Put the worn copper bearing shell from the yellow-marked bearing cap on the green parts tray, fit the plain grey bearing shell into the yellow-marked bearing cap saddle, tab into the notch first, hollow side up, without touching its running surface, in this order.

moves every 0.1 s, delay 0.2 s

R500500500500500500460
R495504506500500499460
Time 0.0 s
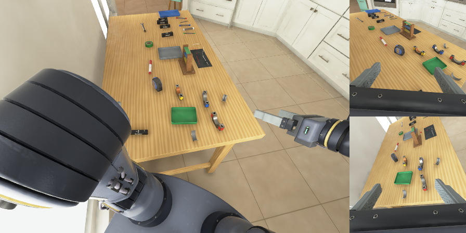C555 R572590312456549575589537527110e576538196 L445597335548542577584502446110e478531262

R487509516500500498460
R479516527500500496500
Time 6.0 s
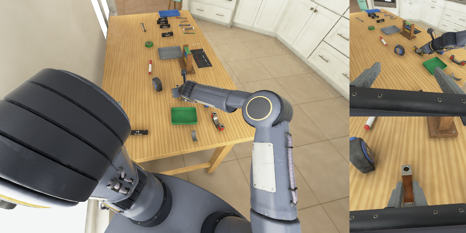C555 R510657399482571568597500525020e562578304 L445597335548542577584502446110e478531262

R505473474
R507486456
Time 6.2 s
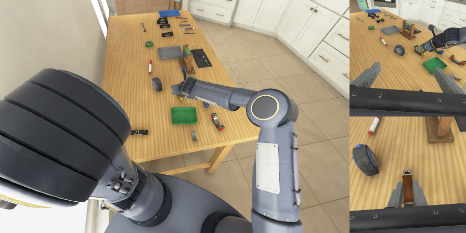C555 R510649399482571568597500525020e563576302 L445597335548542577584502446110e478531262

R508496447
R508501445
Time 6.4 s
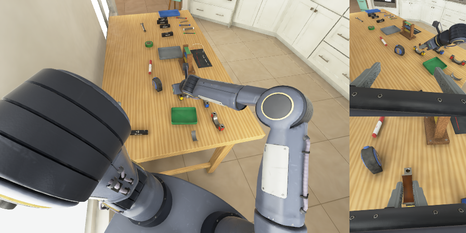C555 R511644392482571568597500525020e565570299 L445597335548542577584502446110e478531262

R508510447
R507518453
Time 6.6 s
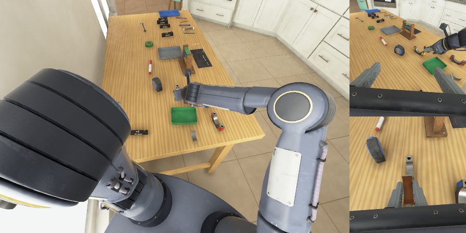C555 R513644381482570569597500525020e566561293 L445597335548542577584502446110e478531262

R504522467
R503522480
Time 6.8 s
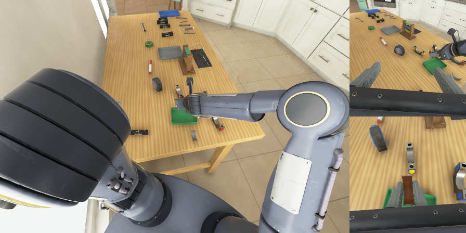C555 R514645372482570569597500525020e566555287 L446597335548542577584502446110e478531262

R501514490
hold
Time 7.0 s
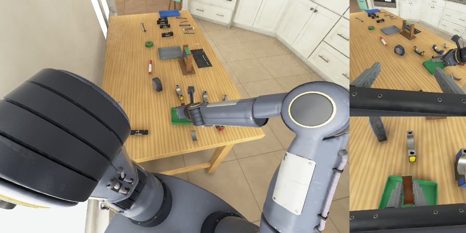C555 R515651364482570569597500525020e567555287 L446597335548542577584502446110e478531262

hold
hold
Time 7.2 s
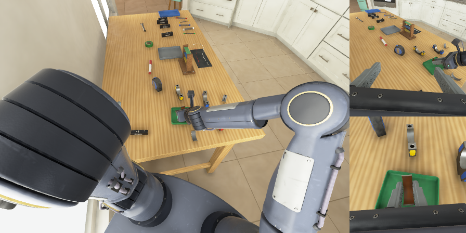C555 R515654362482571568597500525020e568557288 L446597335548542577584502446110e478531262

R501505499498500500500
R501511499496500499500
R500512499496500499500
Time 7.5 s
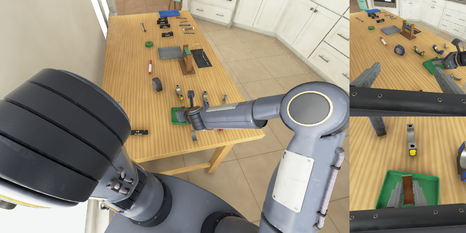C555 R515654362482571568597500525020e568557288 L446597335548542577584502446110e478531262

R499511500497500499500
hold
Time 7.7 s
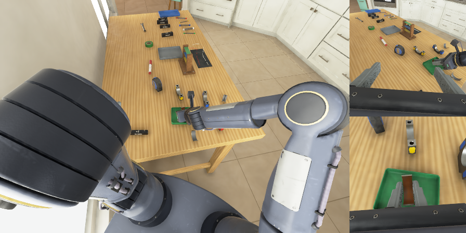C555 R515656362482572567597500525020e567557289 L446597335548542577584502446110e478531262

R500501499
hold
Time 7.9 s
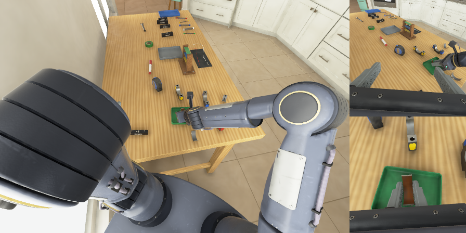C555 R515659363483575564597500525020e566558290 L446597335548542577584502446110e478531262

hold
R501499498500500500514
hold
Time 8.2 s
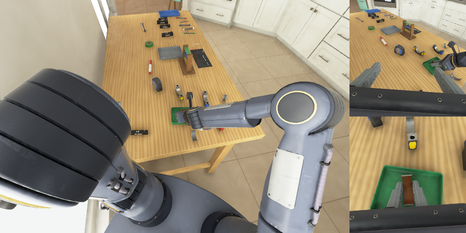C555 R515659363483575564597500525020e566558290 L446597335548542577584502446110e478531262

R500499499
hold
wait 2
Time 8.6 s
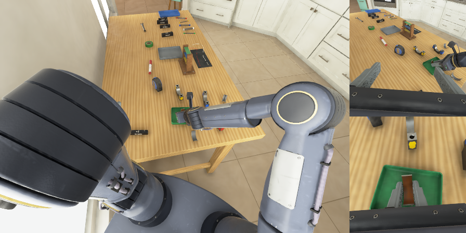C555 R515659363483575564597500525020e566558290 L446597335548542577584502446110e478531262

hold
hold
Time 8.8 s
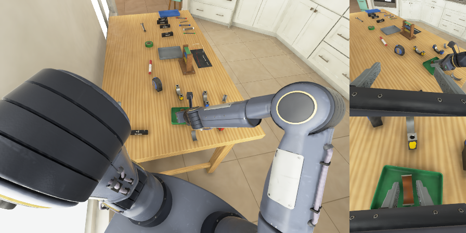C555 R515659363483575564597500525034e566558290 L446597335548542577584502446110e478531262

hold
hold
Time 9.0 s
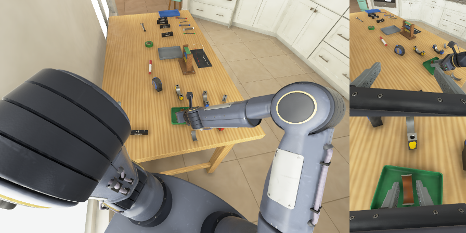C555 R515659363483575564597500525034e566558290 L446597335548542577584502446110e478531262

R501485499
R502471496499501500500
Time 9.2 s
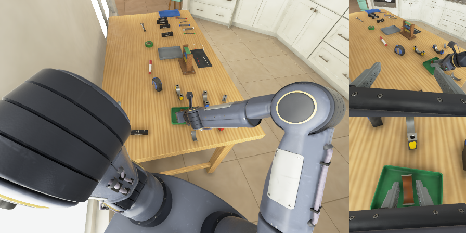C555 R515659363483575564597500525034e566558290 L446597335548542577584502446110e478531262

R505466483498502499500
R510472469497502499500
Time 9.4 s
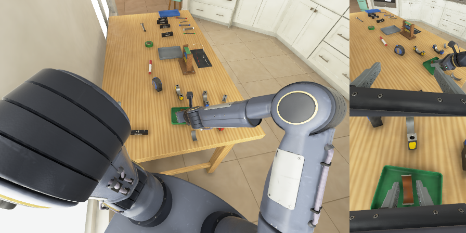C555 R515659363483575564597500525034e565557289 L446597335548542577584502446110e478531262

R515483458496503499500
R518494450495504499500
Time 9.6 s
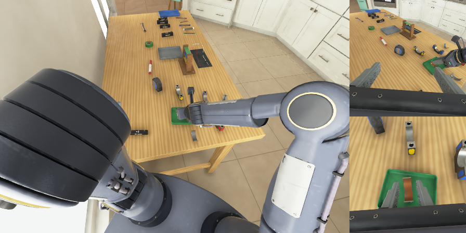C555 R516650360484576563597500524034e565551283 L446597335548542577584502446110e478531262

R518503447495505499500
R517508449495505499500
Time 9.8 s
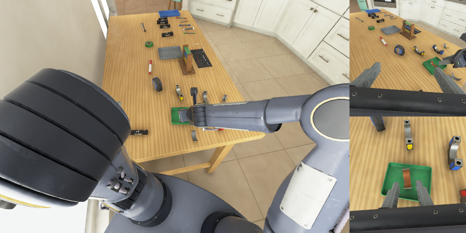C555 R518646354485577562597500523034e568546276 L446597335548542577584502446110e478531262

R514508460495503499500
R510507470496502499500
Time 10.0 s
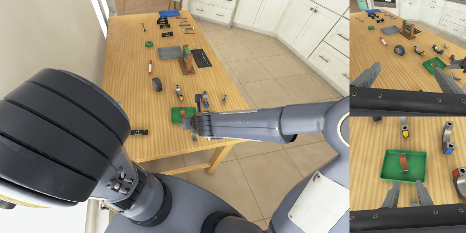C555 R522646340489580559598500519034e570542270 L446597335548542577584502446110e478531262

R506504485
R502502494
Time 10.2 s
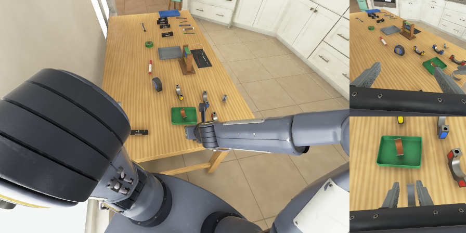C555 R525648331490582556599500516034e571540266 L446597335548542577584502446110e478531262

hold
hold
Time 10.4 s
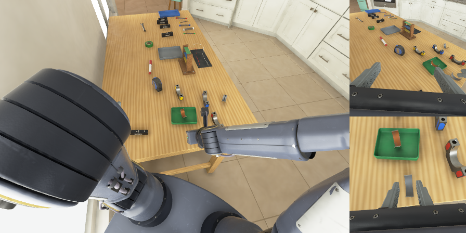C555 R526649327491583555599500515034e571540265 L446597335548542577584502446110e478531262

hold
hold
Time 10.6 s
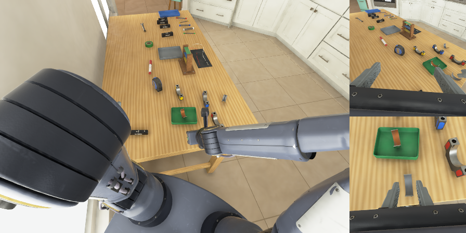C555 R527649327491583555599500515034e571540265 L446597335548542577584502446110e478531262

hold
R499500500
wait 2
